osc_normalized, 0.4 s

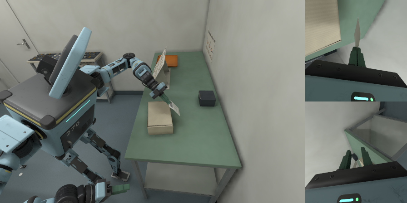R 513 -201 159, 65 58 -48, -50 -14 -85, 30. L 541 324 202, 75 -24 -61, 66 27 70, 0. Base. Camera 751 -342 802, -33 69 -64, 93 37 -8

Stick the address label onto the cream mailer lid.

[0.000, 0.000, 0.000, 0.000, 0.000, 0.000, 0.45, 0.000, 0.000, 0.000, 0.000, 0.000, 0.000, 1.00, -0.477, 0.022, -0.002]
